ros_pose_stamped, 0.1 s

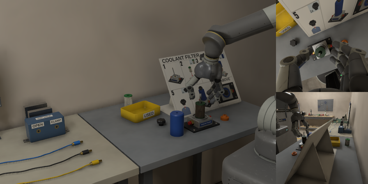R 511 -205 140, 32 -15 -94, -58 -81 -7, 60, tips 0 -42 176, 30 40 178, 0 41 178, -30 40 178. Camera -318 885 607, 72 -62 -31, -66 -75 -3
pose: {position: {x: 0.5112, y: -0.2047, z: 0.1399}, orientation: {x: 0.935, y: -0.306, z: 0.178, w: 0.022}}
gripper: {position: 0.0597}
thumb: {thumb_x: 0.0000, thumb_y: -0.0422, thumb_z: 0.1761}
index: {index_x: 0.0303, index_y: 0.0401, index_z: 0.1780}
middle: {middle_x: 0.0000, middle_y: 0.0409, middle_z: 0.1781}
ring: {ring_x: -0.0303, ring_y: 0.0401, ring_z: 0.1782}

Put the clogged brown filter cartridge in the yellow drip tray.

pose: {position: {x: 0.5089, y: -0.1934, z: 0.1152}, orientation: {x: 0.952, y: -0.206, z: 0.221, w: 0.045}}
gripper: {position: 0.0569}
thumb: {thumb_x: 0.0000, thumb_y: -0.0402, thumb_z: 0.1761}
index: {index_x: 0.0303, index_y: 0.0371, index_z: 0.1780}
middle: {middle_x: 0.0000, middle_y: 0.0379, middle_z: 0.1781}
ring: {ring_x: -0.0303, ring_y: 0.0371, ring_z: 0.1782}
